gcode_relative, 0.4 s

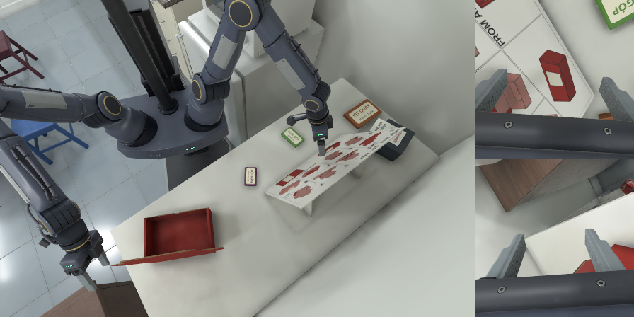R 593 -240 170, 62 -2 -79, -78 10 -62, 70. L 309 551 124, 20 22 -95, -96 24 -15, 110. Base. Camera 670 210 920, -41 3 -91, 21 97 -6

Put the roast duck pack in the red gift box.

T1 G91 G1 X16.0 Y-2.0 Z0.3 A-5.2 B0.2 C6.7 S70.2
T2 G91 G1 X-44.4 Y84.9 Z-3.3 A-3.6 B2.4 C14.7 S110.0
